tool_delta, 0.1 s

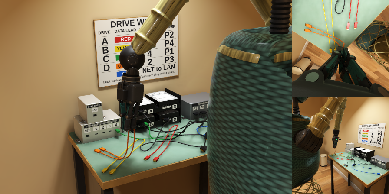R -75 457 1134, -9 99 -11, 74 0 -67, 3. Base. Camera 619, -1 30 95, 100 3 0

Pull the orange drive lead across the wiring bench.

R505523537500500500497 B500500500
